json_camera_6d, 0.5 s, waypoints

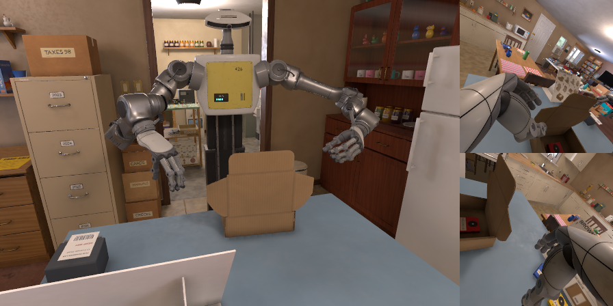R -183 78 785, 2 95 32, 76 19 -62, 93, tips 10 -3 134, 25 105 136, 6 106 135, -12 106 132. L 342 -8 913, -89 46 3, -13 -31 94, 35, tips 14 -25 134, 25 -77 135, 6 -76 135, -11 -77 131. Base. Camera 542, -2 -95 -31
{"right": {"position": [-0.183, 0.078, 0.785], "rotation": [0.648, -0.256, 0.717, 0.761, 0.191, -0.620], "gripper": 0.093, "thumb": [0.010, -0.003, 0.134], "index": [0.025, 0.105, 0.136], "middle": [0.006, 0.106, 0.135], "ring": [-0.012, 0.106, 0.132]}, "left": {"position": [0.342, -0.008, 0.913], "rotation": [-0.440, -0.835, -0.331, -0.129, -0.306, 0.943], "gripper": 0.035, "thumb": [0.014, -0.025, 0.134], "index": [0.025, -0.077, 0.135], "middle": [0.006, -0.076, 0.135], "ring": [-0.011, -0.077, 0.131]}, "base": [0.000, 0.000, 0.000]}

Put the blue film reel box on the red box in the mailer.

{"right": {"position": [-0.181, 0.100, 0.594], "rotation": [0.873, -0.164, 0.458, 0.487, 0.259, -0.834], "gripper": 0.093, "thumb": [0.010, -0.004, 0.134], "index": [0.025, 0.106, 0.136], "middle": [0.006, 0.106, 0.135], "ring": [-0.012, 0.106, 0.132]}, "left": {"position": [0.342, -0.009, 0.913], "rotation": [-0.440, -0.835, -0.330, -0.128, -0.305, 0.944], "gripper": 0.034, "thumb": [0.014, -0.025, 0.134], "index": [0.025, -0.076, 0.136], "middle": [0.006, -0.076, 0.135], "ring": [-0.011, -0.076, 0.131]}, "base": [0.000, 0.000, 0.000]}
